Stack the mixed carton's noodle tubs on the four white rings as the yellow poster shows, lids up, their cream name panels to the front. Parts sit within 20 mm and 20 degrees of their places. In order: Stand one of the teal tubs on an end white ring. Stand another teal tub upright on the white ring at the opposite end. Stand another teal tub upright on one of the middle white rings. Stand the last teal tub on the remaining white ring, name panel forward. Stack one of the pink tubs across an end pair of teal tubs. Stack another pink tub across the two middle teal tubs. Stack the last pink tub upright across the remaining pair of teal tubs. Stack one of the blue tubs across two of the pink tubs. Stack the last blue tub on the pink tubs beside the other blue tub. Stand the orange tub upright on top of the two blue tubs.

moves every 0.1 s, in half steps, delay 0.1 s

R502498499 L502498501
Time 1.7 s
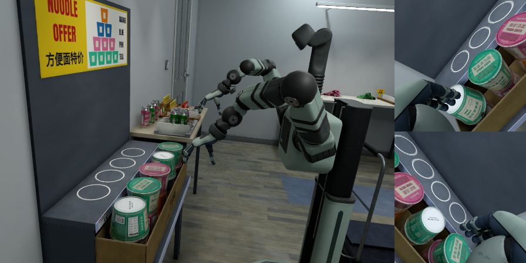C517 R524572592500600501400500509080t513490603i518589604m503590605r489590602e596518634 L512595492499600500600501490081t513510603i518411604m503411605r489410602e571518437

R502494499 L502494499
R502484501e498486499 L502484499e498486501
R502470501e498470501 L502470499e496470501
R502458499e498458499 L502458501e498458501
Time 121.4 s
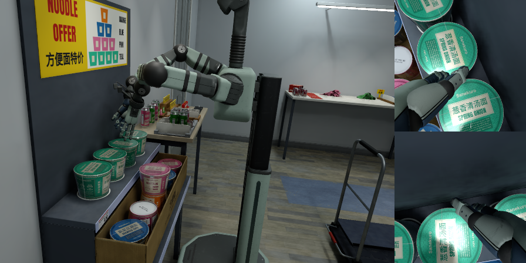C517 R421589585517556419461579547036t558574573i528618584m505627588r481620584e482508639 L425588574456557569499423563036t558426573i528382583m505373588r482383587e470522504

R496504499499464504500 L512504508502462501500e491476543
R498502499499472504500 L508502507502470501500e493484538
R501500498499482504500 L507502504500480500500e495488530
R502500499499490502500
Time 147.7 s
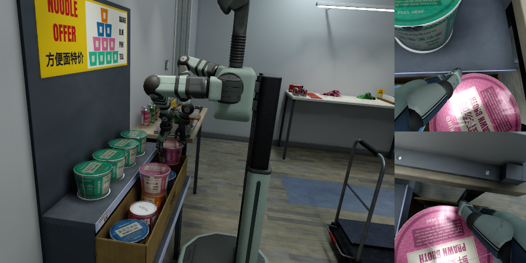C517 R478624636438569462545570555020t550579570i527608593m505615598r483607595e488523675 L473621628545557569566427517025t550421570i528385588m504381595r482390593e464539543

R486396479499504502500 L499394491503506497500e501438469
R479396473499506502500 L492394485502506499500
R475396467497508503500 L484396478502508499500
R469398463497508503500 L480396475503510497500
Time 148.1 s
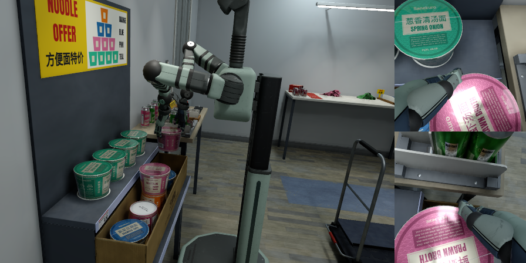C517 R475602632437569465547570554021t550579570i527608593m505615598r483607595e494503672 L470600626547557567567427516025t550421570i528385588m504381595r482390593e464524537

R466400460499508502500e539436481 L477398474503512497500
R462402459499510504500 L471402470503512497500
R457406457497510503500 L466408469503512497500
R451416456497510503500 L459416469503512497500
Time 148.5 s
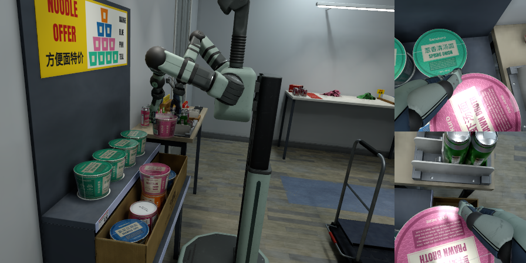C517 R468582626435569469550570551021t550579570i527609592m505615598r483607594e503488668 L463580619552557564567427511026t550421570i528385588m504381595r482390593e468511528

R436440451499512504500 L446440465503514497500
R420466446499514504500 L433466460503516497500
R409486443497516503500 L419484458503516497500
R404494445497516503500 L414494461504516495500r502507505
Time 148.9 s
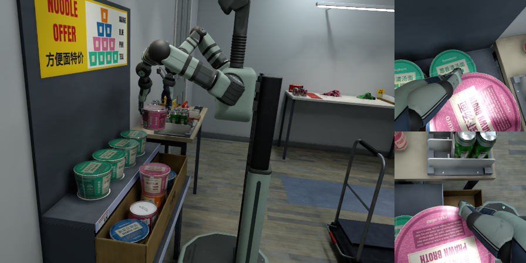C517 R454572616433570475555570546021t550579570i527609592m505616598r483608594e503483658 L448569610557557559568427505026t550421570i528385587m504380595r482390592e471505523

R405504450499514504500 L415504463504516495500
R411512456498512506500 L421514470503516497500
R431526466498508506500 L444528479502512499500
R453536477498506506500 L466538488502508499500
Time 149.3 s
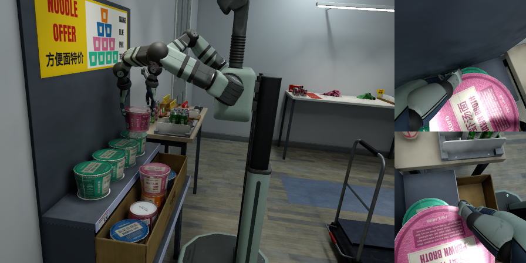C517 R435574607431570482560570540021t550579570i527609592m505616598r483608594e494488643 L428571601563557553568427498026t550421570i528385587m504380594r482389592e469506529

R476538489 L490540497
R491534495 L505536504
R496522499 L511526505
R498514499 L513516506
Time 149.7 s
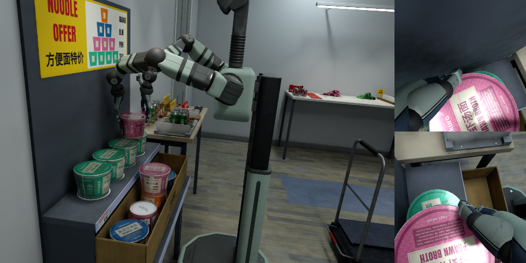C517 R431582605430569484560570539021t550579570i527609592m505616598r483608594e489495638 L424579600564557551568427496026t550421570i528385587m504380595r482389592e467512532

R500506500t502499500i500500499m500499500r501500500 L509508505t502501501i500499498m500502502r501503502
R504500501t505497501i501506495m500506495r499507495 L503502503t505503502i500498497m500497497r500496497
R508498502t508495502i501509492m500511491r498511491 L500500500t507505502i500497496m500493494r499492493
R513498506i501508493m500510491r498511491 L494498498m500493493r499491492
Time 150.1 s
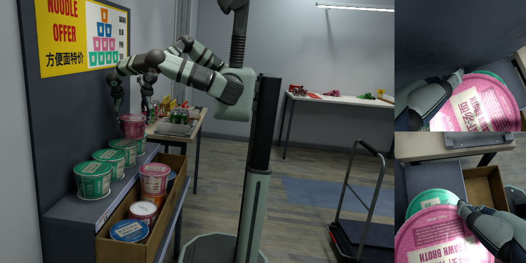C517 R432583605429569483559571539026t552577571i527612589m505619595r483611592e489496638 L424581600565557551568427496028t554423572i528385588m504379594r482388591e467513533

R515498507r499506494 L493496496
R513496506m500502498 L495496496501500498500
hold
hold
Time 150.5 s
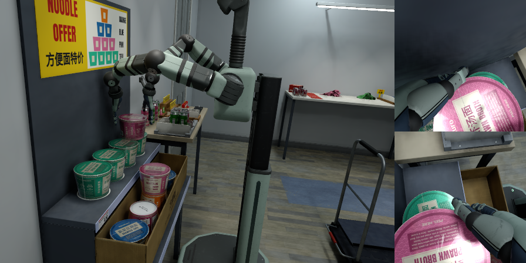C517 R434583606429568483559571539036t557574573i528618584m505627588r481619584e489495640 L422580599565556551567426495034t558426573i528384587m504375591r481380584e466514534

hold
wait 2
R504500501 L506500502
R505500504
hold
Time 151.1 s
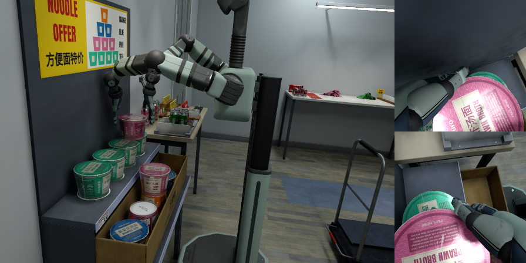C517 R434583606429568483559571539036t558574573i528618584m505627588r481619584e489495640 L422581599565555551567426495034t558426573i528384587m504375591r481380584e466514534

hold
hold
R503494503499494502500 L503494497500492500500
R506490506499484502500 L502490492500484500500
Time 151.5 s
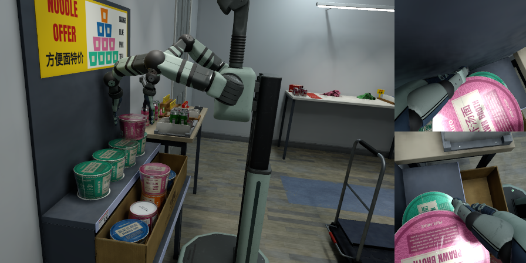C517 R434583607429568483559571539036t558574573i528618584m505627588r481619584e489495641 L423581599565555552567426496034t558426573i528384587m504375591r481380584e466514534

R509484511499474504500 L504484487501476502500
R510482516499468504500 L505482485501470502500
R507480519499464504500 L507480483502466501500e505502451
R505484518499464504500 L509482484502466501500
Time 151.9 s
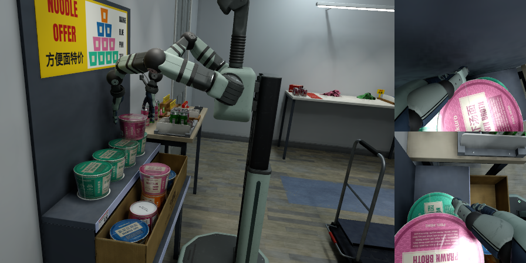C517 R435580608431566471550573548036t558574573i528618584m505627588r481619584e492492646 L422578597555555562567426506034t558426573i528384587m504375591r481380584e467512525

R501488517498464506500 L511488485502466501500
R497492516498464506500 L514492490502466501500
R495496515499464504500 L517496491502466501500
R492498512499464504500 L519498493502466501500
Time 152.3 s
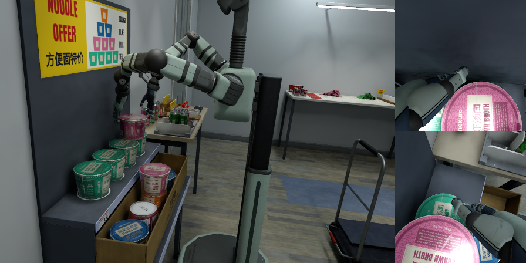C517 R435578611440564452533574558036t558574573i528618584m505627588r481619584e496490655 L423575594537554576564426522034t558426573i528384587m504375591r481380584e469513514

R493498510499464504500 L521498494502466501500
R491498510497464503500 L522498496502466501500
R491498510497464503500 L521498498501466502500
R491498510499464504500 L521500498501466502500
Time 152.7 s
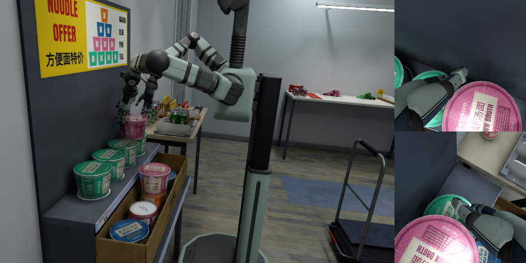C517 R433577613455561435512576564036t558574573i528618584m505627588r481619584e497490661 L427575593513552584555425537034t558426573i528384587m504375591r481380584e472513507

R489498507498464506500 L521498500504466501500
R489498507497462503500 L521498500504464501500
R490498505497462503500 L521500500503464503500e496502507
R488498505499464504500 L520500502503466503500
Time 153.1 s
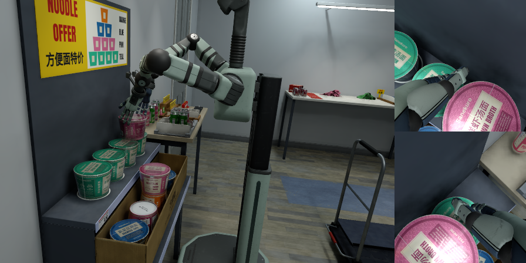C517 R431577614474559424492577563036t558574573i528618584m505627588r481619584e497492665 L430575593490550586545425549034t558426573i528384587m504375591r481380584e472512506

R488498505499464504500 L520500504501466502500
R487498502498464501500 L521498506501466502500
R487498502498464501500 L520500508503464503500
R488500498499464504500 L520502510503464503500
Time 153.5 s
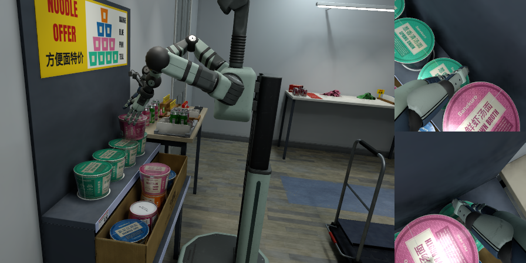C517 R429577615494558419474578557036t558574573i528618584m505627588r481619584e496494665 L434575594468548582533425557034t558426573i528384587m504375591r481380584e471510510

R491506495499464504500 L517506514503466503500
R493510489498464501500 L515510519503466503500
R493512488498464501500 L512514522503464503500
R494514486498464501500 L509516524503464503500e500486588
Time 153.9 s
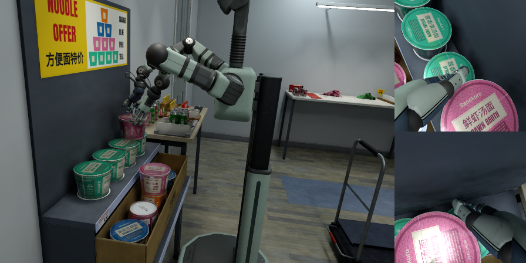C517 R427579613515557419459578547036t558574573i528618584m505627588r481619584e492498663 L436577597447545572519424562034t558426573i528384587m504375591r481380584e470508522

R498514485499468502500 L506516521501470502500e509480580
R503510484499474502500i500499501r500498502 L504512520501476502500i501496496m500496495e512482571
R507504485499484502500i499496504m500496503r501495505 L499506516502484501500i500499498m500499498r500503503e507492546
R511502485i499493506m500493506r501492508 L496502513i500502502m500502502r501507506
